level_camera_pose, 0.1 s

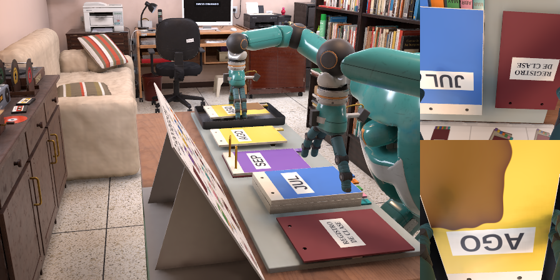R 92 439 1524, 0 100 1, 17 1 -99, 126, tips 0 -81 142, 12 81 142, -12 82 142. L 241 375 845, 1 100 -1, 17 -1 -98, 126, tips 0 92 135, 12 -90 136, -12 -90 136. Base. Camera 488, 0 34 94, 100 0 0
R523610631500600501517501401126t500500500i500500500m500500500 L560594461501600499517499402126t500500500i500500500m500500500 B500500500

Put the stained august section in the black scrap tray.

R523614631500600501516501401126t500507503i500496502m500494503
